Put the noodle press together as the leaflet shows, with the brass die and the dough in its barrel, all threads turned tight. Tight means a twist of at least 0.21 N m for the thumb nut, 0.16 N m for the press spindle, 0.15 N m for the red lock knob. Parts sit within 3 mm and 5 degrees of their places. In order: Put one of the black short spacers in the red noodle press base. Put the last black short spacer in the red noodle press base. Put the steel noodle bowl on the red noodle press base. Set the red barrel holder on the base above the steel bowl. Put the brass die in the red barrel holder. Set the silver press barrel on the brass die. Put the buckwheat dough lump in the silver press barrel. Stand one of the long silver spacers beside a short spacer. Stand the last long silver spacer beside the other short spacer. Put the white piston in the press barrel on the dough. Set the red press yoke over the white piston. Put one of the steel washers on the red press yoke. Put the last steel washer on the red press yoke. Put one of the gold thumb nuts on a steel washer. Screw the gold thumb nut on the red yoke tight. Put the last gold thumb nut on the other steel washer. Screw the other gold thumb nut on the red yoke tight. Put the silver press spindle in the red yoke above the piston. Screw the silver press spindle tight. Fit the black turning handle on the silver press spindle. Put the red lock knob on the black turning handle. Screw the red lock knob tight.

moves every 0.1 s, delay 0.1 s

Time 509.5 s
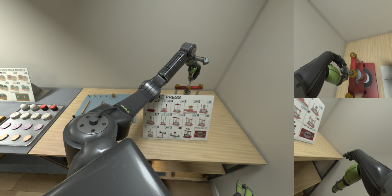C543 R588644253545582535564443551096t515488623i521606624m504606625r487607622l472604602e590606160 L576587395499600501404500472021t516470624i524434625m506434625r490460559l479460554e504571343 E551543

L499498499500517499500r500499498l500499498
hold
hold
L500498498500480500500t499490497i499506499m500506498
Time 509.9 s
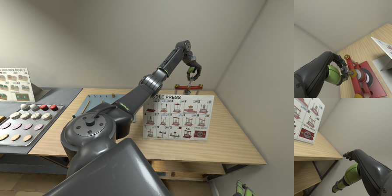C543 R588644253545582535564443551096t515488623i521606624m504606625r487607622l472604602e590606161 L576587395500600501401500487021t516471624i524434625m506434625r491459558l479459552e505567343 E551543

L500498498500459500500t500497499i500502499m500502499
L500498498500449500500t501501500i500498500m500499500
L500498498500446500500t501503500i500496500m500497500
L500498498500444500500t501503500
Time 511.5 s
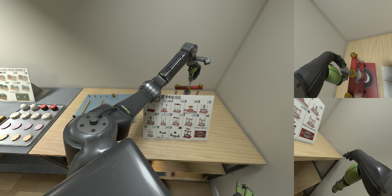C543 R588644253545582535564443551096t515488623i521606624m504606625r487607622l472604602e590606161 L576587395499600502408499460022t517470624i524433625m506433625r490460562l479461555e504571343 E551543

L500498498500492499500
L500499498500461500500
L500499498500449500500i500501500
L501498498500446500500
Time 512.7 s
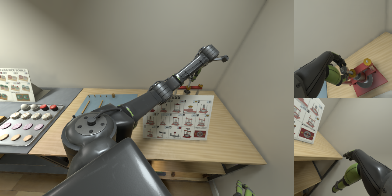C543 R587644253545582535564443551096t515488623i521606624m504606625r487607622l472604602e590605161 L576587394498600500479500402022t516470624i524433625m506432625r490460564l479461558e510575338 E551543

L498498500500556499500t500486496i499508498m500509497r500500497l501499498
L499498500500555500500t500490497i499505499m500506498r500500498l500500498
L500498500500553500500t500496499i500502500m500502499r500500501l500500501
L500498500499549499500t500501500i500498500m500498500
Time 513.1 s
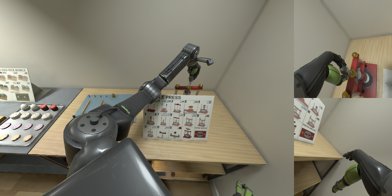C543 R588644253545582535564443551096t515488623i521606624m504606625r487607622l472604602e590606161 L576588394498600502414499450022t517470624i523433625m506433625r490460561l479460555e504573342 E551543

L500498499499517498500t500501500i500498500
L500498498500477499500m500498500
L499499498500454500500i500501500
L500498498500446500500i500501500
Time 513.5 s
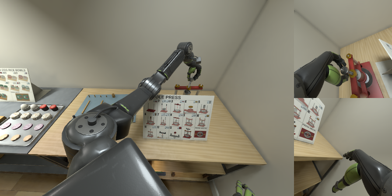C543 R588644253545582535564443551096t515488623i521606624m504606625r487607622l472604602e590606160 L576588394499600501411500453026t516473624i524432625m506431625r490460563l479460557e503575342 E551543

L501499498500444500500
L501499499500444501500t499501500i500499500r500500503l500500502
L500498499500445501500t499498501m500504501l500500503
L500498499501446501500
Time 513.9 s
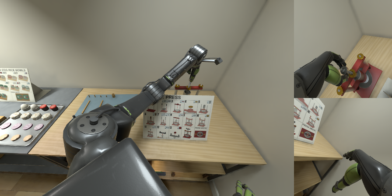C543 R588644253545582535564443551096t515488623i521606624m504606625r487607622l472604602e590606161 L577588394499600499474499403026t516473624i524432625m506431625r490460565l479461558e513574337 E551543

L499498499501470501500i500499500m500505500
L499498498501512501500t501495498i500502500m500502498
L497499499500542500500t501490497i499505499m500506497r500500497l500500497
L497499500500553500500t500485495i499508498m500509496
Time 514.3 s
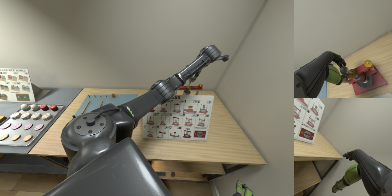C543 R587644253545582535564443551096t515488623i521606624m504606625r487607622l472604602e590606161 L576588394499600500480500402023t517470624i524432625m506432626r490460565l479460559e512574337 E551543

L498498500500555500500r500500497l501500497
L498498500500555499500m500509497r500500497l501499498
L499498500500554499500t499492498i500503500m500505499r500500499l500500499
L499497500500552499500t500499500i499500500m500501500r500500501l500500501
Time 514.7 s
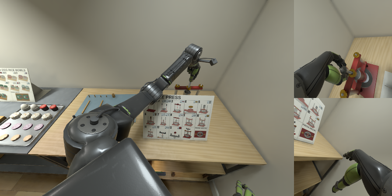C543 R588644253545582535564443551096t515488623i521606624m504606625r487607622l472604602e590606161 L576588394499600501420499440021t517470624i524433624m506432625r490460562l479460556e504575342 E551543

L500497500500538499500t500502500i500498500m500498500r500500502
L500498499500501499500i500498500m500498500l500500501
L500498498500466500500
L499499498500450500500i500501500m500499500
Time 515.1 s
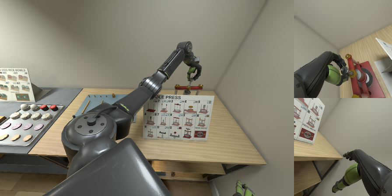C543 R588644253545582535564443551096t515488623i521606624m504606625r487607622l472604602e590606160 L576588394499600501407500463027t517473624i523432625m506431626r490460563l479460557e503574342 E551543

L500499498500445500500
L501499498500444500500
L501499499500444500500t498498501i500498501m500506500r500500503l500501503
L500499500500445500500
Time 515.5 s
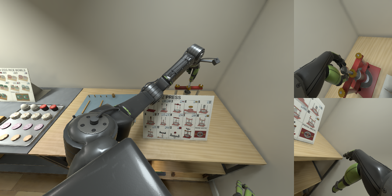C543 R588644253545582535564443551096t515488623i521606624m504606625r487607622l472604602e590606161 L577588394499600500463500407026t517472624i524432625m506430626r490460564l479460557e511575337 E551543

L499498499501451501500t499500500i500499500m500501499
L499498498501486501500t501492498i500504499m500502498r500499499l501500499e509489497
L499498498500527501500t503486495i499507498m500506497r500500497l501500497
L496500500500549501500t501485495i499508498m500509496
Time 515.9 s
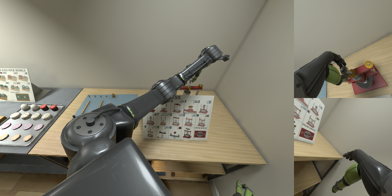C543 R587644253545582535564443551096t515488623i521606624m504606625r487607622l472604602e589606161 L577587394499600500492500400022t516469624i524433625m506431625r490460565l479461558e513572337 E551543

L497499500500554500500m500510497r500500497l501500497
L498498500500555499500i499507499r500500497
L499498500499555499500t498486496r500500497l501500497
L499498500500554499500r500500497
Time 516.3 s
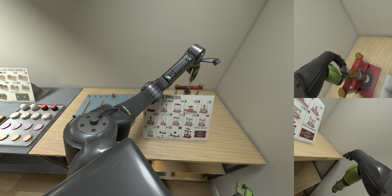C543 R588644253545582535564443551096t515488623i521606624m504606625r487607622l472604602e590606161 L577588394499600501428500430021t517470624i523434625m506433625r491460561l480461556e503576342 E551543

L499499500500551499500
L499498500500537499500m500508497r499499497l500499498
L500498500500517499500
hold
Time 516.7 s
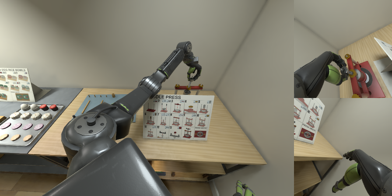C543 R588644253545582535564443551096t515488623i521606624m504606625r487607622l472604602e590606161 L576588394500600501401500486021t516470624i523434625m506433625r490460558l479460553e505568343 E551543

Lr500499499l500499499
Li500505499m500507498
L500498500499487500500t499493498i500502499m500503499
L500499499499467500500t500501500i499500500m500499500r500501500l500501501
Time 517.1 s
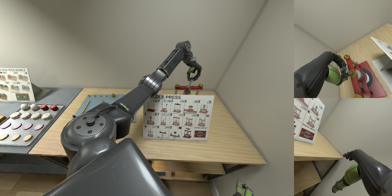C543 R588644253545582535564443551096t515488623i521606624m504606625r487607622l472604602e590606161 L576588395500600501402500480022t516470624i524434625m506433625r490459557l479459552e504569343 E551543

L500499499500453500500t500502500i499497500m500498500
L500499500500446500500t501503500i500497500m500497500
L501499499500445501500i500498500
L501499498500445501500m500500499
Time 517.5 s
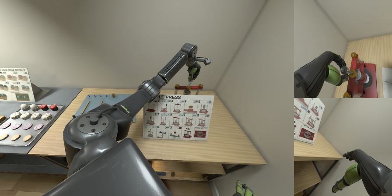C543 R588644253545582535564443551096t515488623i521606624m504606625r487607622l472604602e590606160 L577588395499600500443500418028t516474624i523431625m506429626r490460557l478460552e505576340 E551543

L501498499500445500500t499496500i500504500m500506499r500500509l500501507
L501499499500446501500m500505500
L500498498501463501500t499500500i501504500m500504500
L499498498501503501500t501496499i500500499m500501500
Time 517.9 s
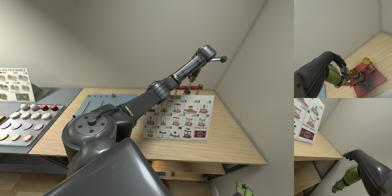C543 R588644253545582535564443551096t515488623i521606624m504606625r487607622l472604602e590606161 L577588395500600500507500400024t515473624i523434625m506433625r490460565l478461559e518569334 E551543

L498499499500538501500t502490498i499503499m500505498r500499498l501499498
L497499499500553500500t501484495i499506498m500507496r500500497
L497499499500555500500i499507498m500507497r500500497l501499497e470510515
L498499500500555500500t499485495i499508498m500508497r500500497
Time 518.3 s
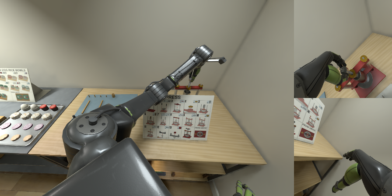C543 R588644253545582535564443551096t515488623i521606624m504606625r487607622l472604602e590606160 L577588394499600501446500416021t517470624i524434625m506433625r490460563l479460557e506576340 E551543

L499498500499555499500t499490498i499505499m500505499r500500499
L499498500499553499500t500498500i500501500m500501500r500500501l500500501
L499498500500544499500t500501500i500498500m500498500
L500498500500509499500t500502500i500497500m500497500e507496498
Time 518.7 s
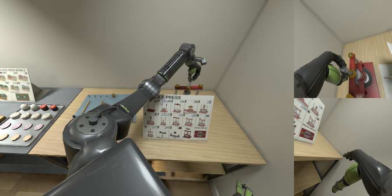C543 R588644253545582535564443551096t515488623i521606624m504606625r487607622l472604602e590606161 L577588395499600501405499469023t517472624i524434625m506433625r490460563l479460557e504570343 E551543

L500499499500471499500
L500499498500452500500m500499500
L500498498500446500500i500501500m500501500
L501499498500444500500t499501500i500501500m500501500r500500501l500500501
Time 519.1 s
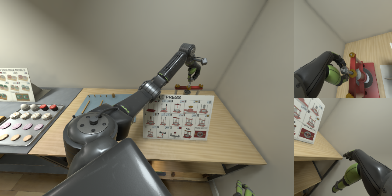C543 R588644253545582535564443551096t515488623i521606624m504606625r487607622l472604602e590606160 L576588395499600501425500433028t517474624i523432625m506430625r490460563l479460557e505577340 E551543

L501499498500444500500t498497500m500503500r500500503l500501503
L501498499500445501500i500503500m500505500
L500498499500448501500
L499498498501478501500t500501500i500503501m500499500
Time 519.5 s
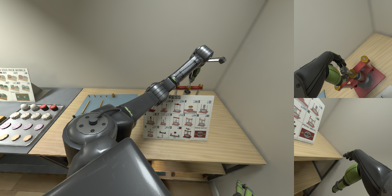C543 R588644253545582535564443551096t515488623i521606624m504606625r487607622l472604602e590606161 L577588395499600499498499400024t514473625i524434625m507433626r490460566l479461560e518570334 E551543

L499498498501520501500t502494499i500499500m500502499r500500499l500500499
L498499499500546500500t502488497i499503499m499507497r500500497l500500497
L497499499500553499500t501485496i499505498m499508497l501500497
L498499500500555499500i499506498m500508497r500500497l501499497
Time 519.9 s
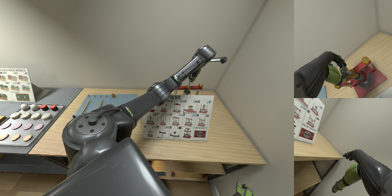C543 R588644253545582535564443551096t515488623i521606624m504606625r487607622l472604602e590606161 L577588394499600500466500406022t517471624i523434625m506433625r490460564l479461558e509577338 E551543

L499499500500555500500t499486496i499507498m500508497
L499498500500554500500t499493498i500503499m500504499l500500499
L499498500499553499500t500501500i500499500m500499500r500500501l500501501
Lt500502500i500497500m500497500
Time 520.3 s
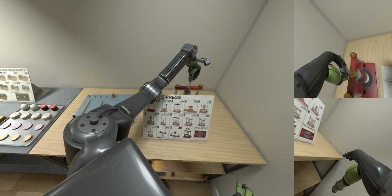C543 R588644253545582535564443551096t515488623i521606624m504606625r487607622l472604602e590606161 L577588395499600501405499470023t517472624i523434625m506433625r491460562l479461556e505572342 E551543

L500498500500487499500t500502500i500496500m500497500
L500499499500457500500t499501500i500498500r500500501l500500501
L500499498500447500500
L500498497500445500500
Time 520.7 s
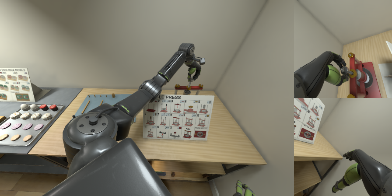C543 R588644253545582535564443551096t515488623i521606624m504606625r487607622l472604602e590606160 L577588395499600501427500432028t517474624i523431625m506430625r491460564l479461557e505577340 E551543

L501498498500444500500t499501500
L501498499500445500500t498496500i500503501m501505500r499500502l500500502
L501498499501446501500
L500498499501463501500i500504500m500505500
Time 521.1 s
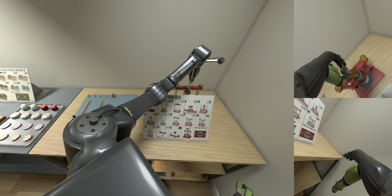C543 R588644253545582535564443551096t515488623i521606624m504606625r487607622l472604602e590606161 L577588395500600500500500400025t515473625i523433626m507433626r490460566l479461559e517572334 E551543

L499498498501503501500t501495499i500501499m500502499
L498499499500537501500t502489497i500504498m499505497r500500497l500499498
L497499499500552500500t502484495i499507498m500509496l501500497
L497498499500555499500r500500497l501499497e470511516
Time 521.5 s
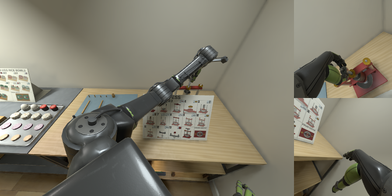C543 R587644253545582535564443551096t515488623i521606624m504606625r487607622l472604602e590606161 L577588394498600501475500403022t517471624i524434625m506433625r490460564l478461558e510577337 E551543

L498498500500555499500t500485495i499507498m500509497r500500497l501499498
L499498500500555500500t499490497i499505499m500506498r500500499l500500499
L499498500499554500500t499498500i500501500m500501500r500500501l500501501
L500498500499544499500t500501500i500498500m500498500
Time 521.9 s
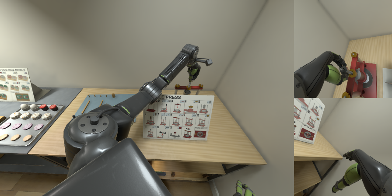C543 R588644253545582535564443551096t515488623i521606624m504606625r487607622l472604602e590606161 L577588394498600502412499453022t517471624i524434625m506433625r490460562l479460556e504573342 E551543

L500498500500506498500t500502500i500497500m500496500
L500498499500468499500i500497500m500497500
L499499498500451500500i500499500m500499500
L501498497500446500500m500501500
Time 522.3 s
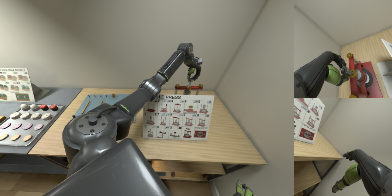C543 R588644253545582535564443551096t515488623i521606624m504606625r487607622l472604602e590606160 L576588395499600501415500448028t517474624i524431625m506430625r490460563l479461557e504576341 E551543

L501499498500444500500
L501498499500445500500t498497500i500503500m500504500r500500503l500500503
L501498499500446501500m500504500
L500498499500449501500t498501500i500504500m500504500
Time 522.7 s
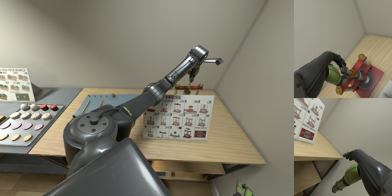C543 R588644253545582535564443551096t515488623i521606624m504606625r487607622l472604602e590606161 L577588395500600500490500400025t515473625i524434625m506433625r490460565l478461559e514574336 E551543

L499498498500482501500t500495499i499500500m500502499l501500500
L499498498500524501500t502488497i499502499m500504498r500500497l501499498
L498499499500547500500t502483495i499506498m500508497l501500497
L497498499500554499500t500487496m500507497r500500497
